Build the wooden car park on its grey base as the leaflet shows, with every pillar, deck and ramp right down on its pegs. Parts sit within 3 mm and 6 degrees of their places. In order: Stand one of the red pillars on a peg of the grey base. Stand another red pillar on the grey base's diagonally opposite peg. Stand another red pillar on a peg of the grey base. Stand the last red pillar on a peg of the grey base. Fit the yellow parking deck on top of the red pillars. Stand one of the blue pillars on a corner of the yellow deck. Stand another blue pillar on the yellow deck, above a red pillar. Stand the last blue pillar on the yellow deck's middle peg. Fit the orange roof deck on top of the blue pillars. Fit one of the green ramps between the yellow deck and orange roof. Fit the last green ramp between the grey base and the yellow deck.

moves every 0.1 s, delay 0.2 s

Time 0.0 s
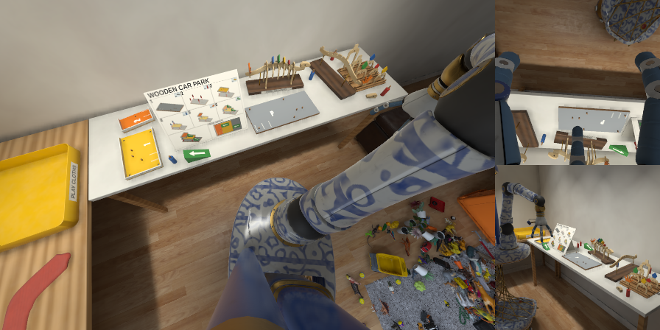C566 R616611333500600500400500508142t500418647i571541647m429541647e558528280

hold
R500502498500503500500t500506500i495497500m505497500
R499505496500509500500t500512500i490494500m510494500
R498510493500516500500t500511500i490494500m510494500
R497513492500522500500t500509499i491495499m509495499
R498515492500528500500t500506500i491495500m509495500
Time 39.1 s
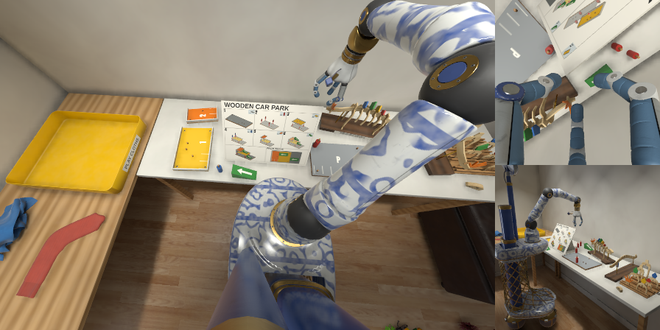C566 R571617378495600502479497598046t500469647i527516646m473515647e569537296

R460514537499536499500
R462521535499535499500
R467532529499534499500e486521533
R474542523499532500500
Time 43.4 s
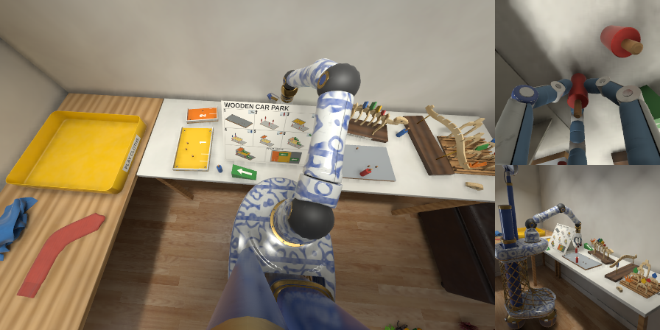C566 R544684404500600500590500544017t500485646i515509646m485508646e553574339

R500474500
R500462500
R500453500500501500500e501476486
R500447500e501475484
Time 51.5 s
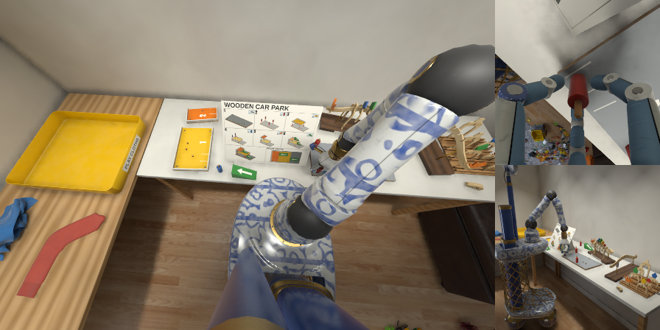C566 R584681326500600500593500536038t500473646i523514646m477513646e571542303

R500459500500499500500
R500450501500498500500
R500445500500497500500
R500443500500496500500
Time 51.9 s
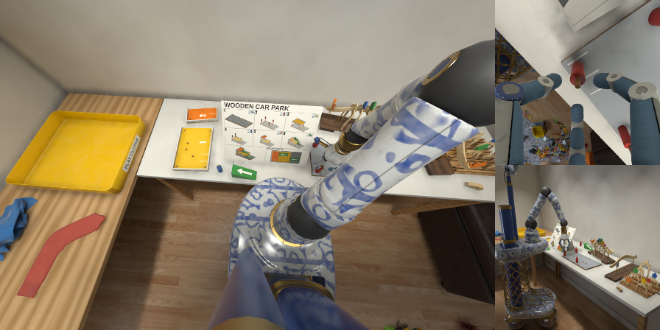C566 R584666326500600500593500536046t500469646i527515646m473515646e565535293

R500442501500496501500
R500442502499496501500
R499443504499495501500
R495445511499495500500
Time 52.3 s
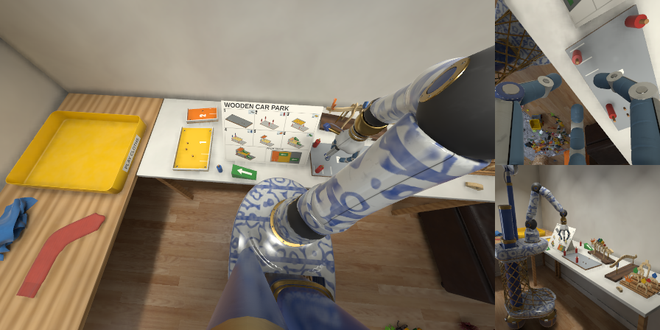C566 R584642326500600501591499541046t500469646i527515646m473515646e550526278

R490449521500495500500
R484460533500494501500
R479472543500494501500
R476485549499494501500
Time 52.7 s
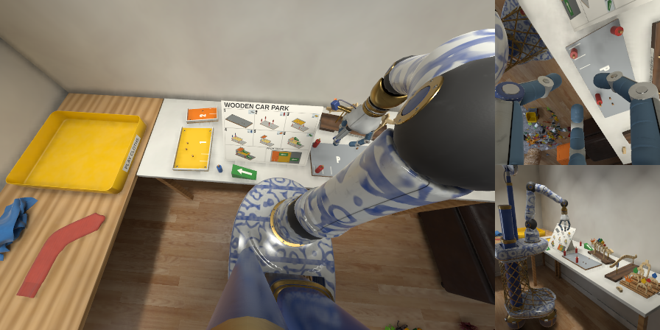C566 R581620332501600501588499547046t500469646i527515646m473515646e540524271

R473493552500494500500
R473499552500494500500
R473500552501493500500
R473501552501493501500e519513536
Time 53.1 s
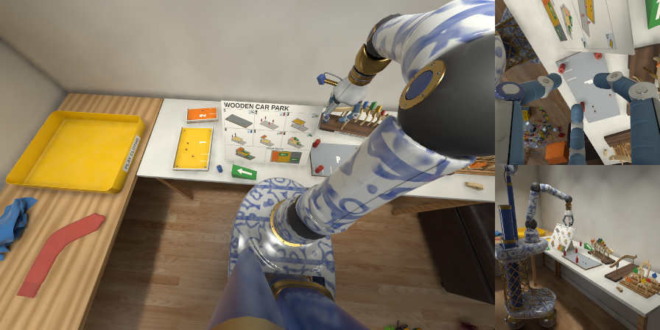C566 R571614352500600500584500555046t500469646i527515646m473515646e545526278

R473500552501494501500e517516539
R474501553501494500500e513519542
R473501553501493500500
R473501552501493500500
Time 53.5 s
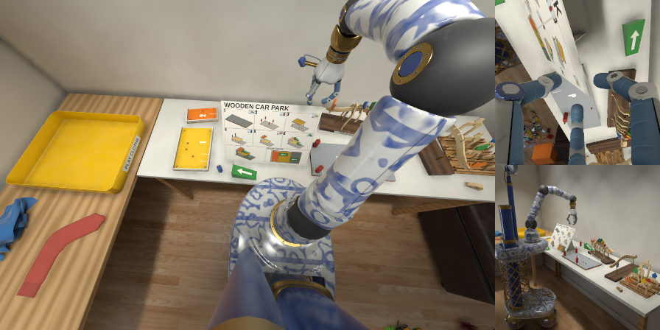C566 R560614374500600499578501562046t500469646i527515646m473515646e552531294

R474501552501494500500
R474503552501494500500
R474506552501494500500
R475516549501494500500
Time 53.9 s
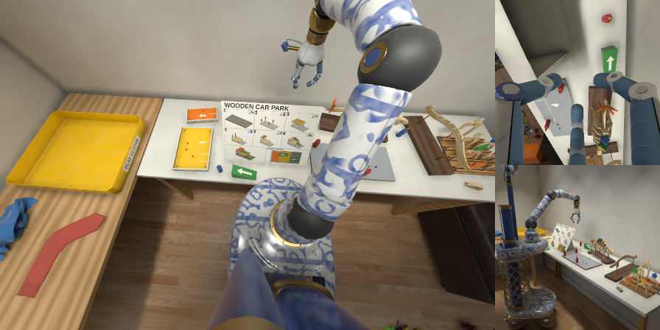C566 R549614396500600499572501569046t500469646i527515646m473515646e554542313

R478527544501494500500
R484540533501494500500
R489550523502494500500
R494556512502495500500
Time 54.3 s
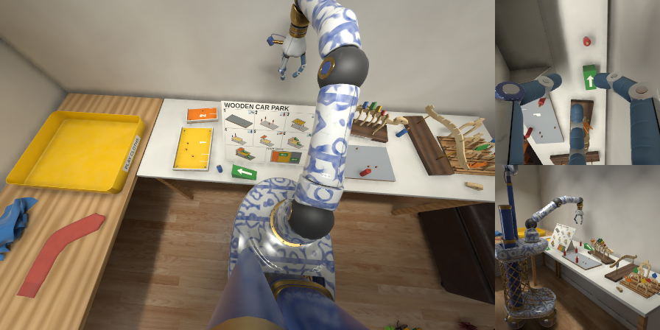C566 R539622415500600499566501575046t500469646i527516646m473515646e547561333

R498557505501495500500
R501556501501496500500e509515506
R501553500501497500500
R500545499501497500500
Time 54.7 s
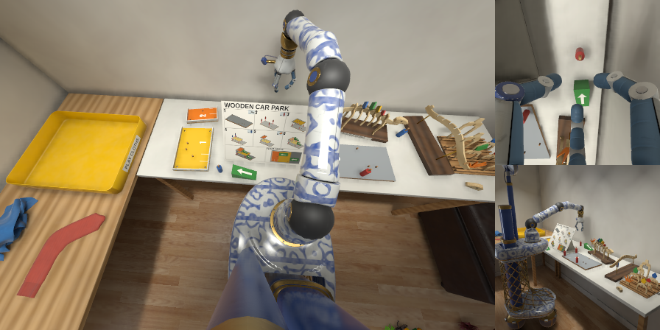C566 R537645419500600499560501580046t500469646i527516646m473515646e545571339

R499536499
R500527499
R501520500500499500500
R500511500
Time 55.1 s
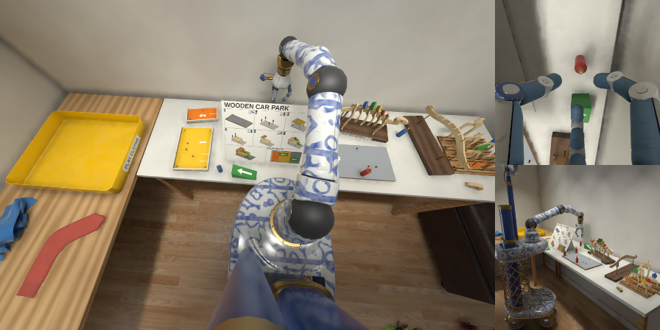C566 R537663419500600500557500582046t500469646i527516646m473515646e548577342

hold
R500499500
hold
hold
hold
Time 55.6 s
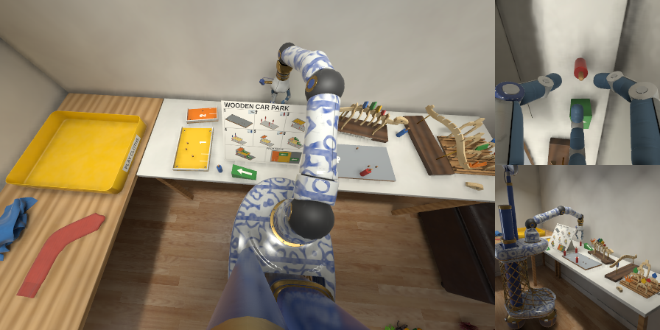C566 R537667419500600500557500582046t500469646i527516646m473515646e548580343

R500505501
R500512502
R499518503
R499522502
R500523502
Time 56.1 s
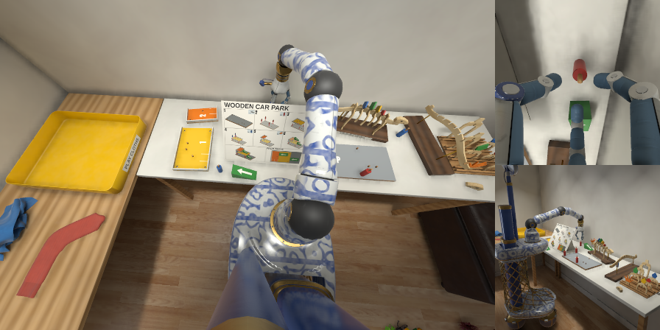C566 R537670420500600500557500582046t500469646i527516646m473515646e547582343

R500522501
R500519500
R500515500
R500512500
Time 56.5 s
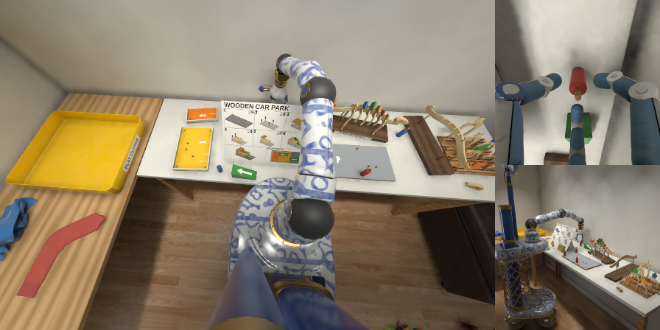C566 R537679421500600500557500582046t500469646i527516646m473515646e547588345

R500509500
R500504500
hold
hold
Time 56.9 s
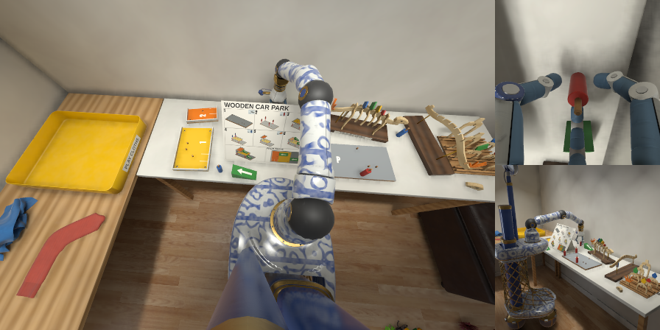C566 R537684421500600500557500582046t500469646i527516646m473515646e546591346

Rt500502500i499499500m502499500
Rt500508500i494496500m507497500
Rt500511500i491495500m510495500
Rt500511500i491495500m510495500
Rt500511500i490495500m510494500
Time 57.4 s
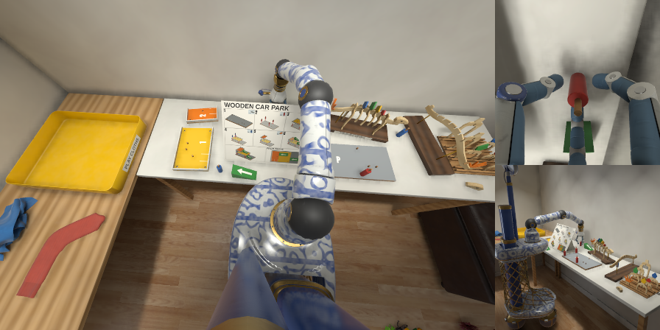C566 R537684421500600500557500582038t500474646i524514646m476514646e546591346

Rt500504500i491495500m504498500
Rt500500499i500501500m500499500
Rt500510494i487492492m514492492
Rt500522488i476486482m527485481
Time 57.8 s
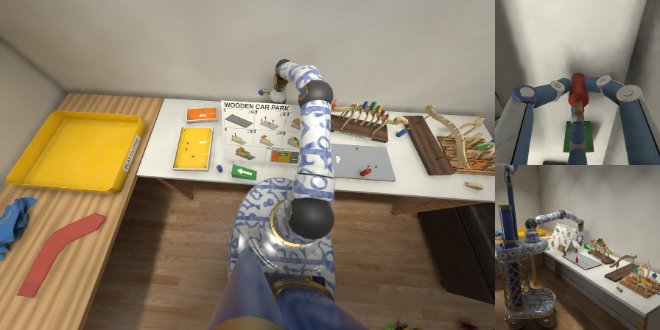C566 R537684421500600500557500582021t500483647i516510647m484510647e546591346

Ri475485482m527485481
R500498500t500521489
R500491500i475485482m527485481
R501481500t500521488
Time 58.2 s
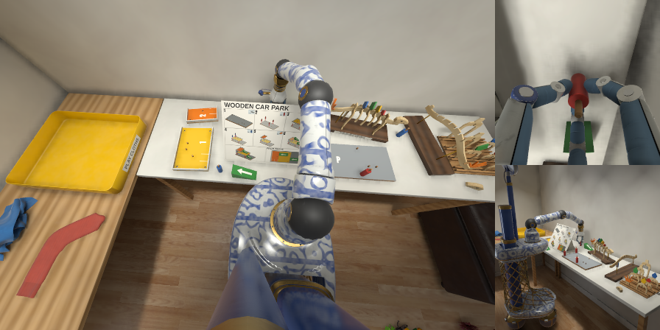C566 R537684421500600500557500582017t500485645i515509645m485509646e546591346

R503469498i474484481m528484480
R506461496t500522487i473484480m528483479
R515456492500499500500m529483479e515469487
R525457486t500523486i472483479m529483478
